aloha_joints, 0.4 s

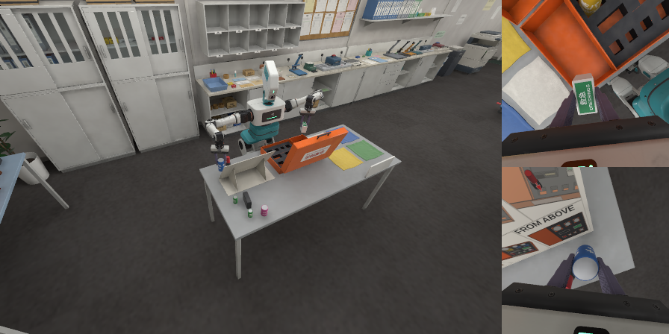R joints 95 90 -80 87 -91 106 -153, 355 -588 119, 0 0 -100, -51 -86 0, 52. L joints 140 67 -107 128 123 -101 32, 300 269 208, 0 0 -100, -50 -87 0, 43. Torso joints 229. Base. Camera 1536 -1000 1228, -64 37 -68, 47 88 3
[2.439, 1.163, -1.866, 2.231, 2.148, -1.765, 0.551, 0.34, 1.660, 1.575, -1.393, 1.518, -1.585, 1.842, -2.667, 0.41, 0.229, 0.000, 0.000, 0.000]

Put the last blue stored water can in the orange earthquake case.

[2.439, 1.163, -1.866, 2.230, 2.148, -1.766, 0.550, 0.26, 1.654, 1.522, -1.348, 1.703, -1.525, 1.871, -2.551, 0.33, 0.229, 0.000, 0.000, 0.000]
